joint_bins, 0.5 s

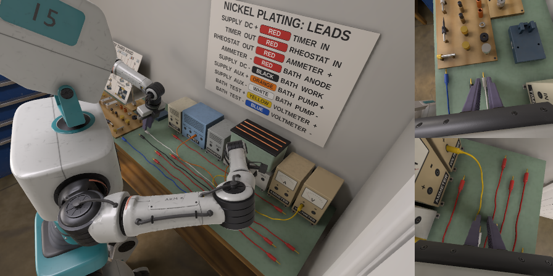R joints 99 28 -114 87 -99 83 -54, 547 -236 16, 15 -34 -93, -91 -41 0, 17. L joints 116 61 -126 120 -93 94 -17, 357 375 45, -11 36 -93, 95 30 1, 17. Torso joints 338. Base. Camera 99 -598 778, 42 66 -63, 87 -49 7

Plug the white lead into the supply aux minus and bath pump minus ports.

126 117 131 126 130 131 135 34 120 126 126 126 122 121 131 33 128 128 128 128
